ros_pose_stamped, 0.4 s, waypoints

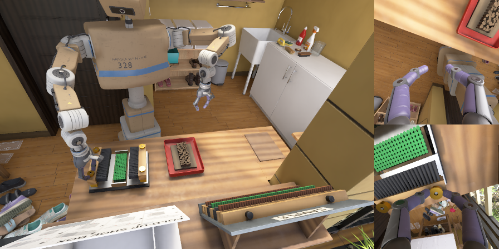R 510 -349 920, 0 0 -100, 79 -61 0, 24, tips 0 -21 146, 0 20 146. L 343 303 986, 0 0 -100, 13 -99 0, 35, tips 0 27 146, 0 -25 146. Base. Camera 1104 -236 1689, -63 38 -68, 44 89 8
right_pose: {position: {x: 0.5100, y: -0.3491, z: 0.9200}, orientation: {x: 0.897, y: 0.443, z: -0.002, w: 0.001}}
right_gripper: {position: 0.0243}
right_thumb: {thumb_x: 0.0000, thumb_y: -0.0213, thumb_z: 0.1456}
right_index: {index_x: 0.0000, index_y: 0.0196, index_z: 0.1462}
left_pose: {position: {x: 0.3432, y: 0.3031, z: 0.9864}, orientation: {x: 0.998, y: 0.066, z: -0.002, w: 0.000}}
left_gripper: {position: 0.0354}
left_thumb: {thumb_x: 0.0000, thumb_y: 0.0265, thumb_z: 0.1458}
left_index: {index_x: 0.0000, index_y: -0.0255, index_z: 0.1463}
base: {forward: 0.0000, left: 0.0000, turn_left: 0.000}

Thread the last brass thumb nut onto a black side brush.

right_pose: {position: {x: 0.5107, y: -0.3493, z: 0.9198}, orientation: {x: 0.699, y: 0.715, z: 0.000, w: 0.000}}
right_gripper: {position: 0.0288}
right_thumb: {thumb_x: 0.0000, thumb_y: -0.0235, thumb_z: 0.1455}
right_index: {index_x: 0.0000, index_y: 0.0220, index_z: 0.1461}
left_pose: {position: {x: 0.3431, y: 0.3030, z: 0.9864}, orientation: {x: 0.998, y: 0.066, z: -0.003, w: 0.000}}
left_gripper: {position: 0.0356}
left_thumb: {thumb_x: 0.0000, thumb_y: 0.0261, thumb_z: 0.1458}
left_index: {index_x: 0.0000, index_y: -0.0256, index_z: 0.1463}
